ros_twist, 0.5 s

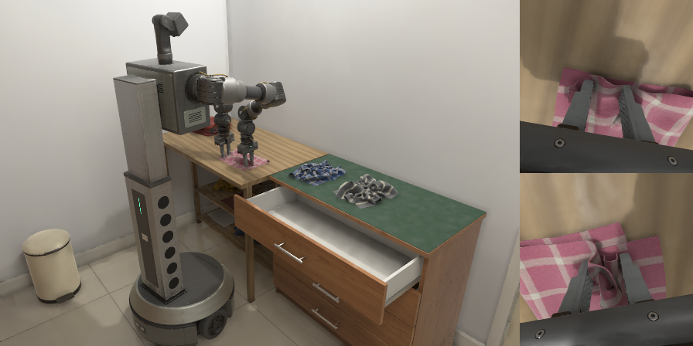R 456 -92 798, 5 -1 -100, -100 6 -6, 32. L 468 102 798, 5 0 -100, 100 -6 5, 31. Base. Camera -1018 -1521 1670, 67 61 -41, 67 -74 -2

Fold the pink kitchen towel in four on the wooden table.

right_twist: {linear: {x: -0.019, y: -0.005, z: -0.003}, angular: {x: 0.00, y: 0.00, z: 0.00}}
right_gripper: {position: 0.032}
left_twist: {linear: {x: -0.012, y: 0.011, z: 0.000}, angular: {x: 0.00, y: 0.00, z: 0.00}}
left_gripper: {position: 0.032}
cmd_vel: {linear: {x: 0.000, y: 0.000}, angular: {z: 0.000}}
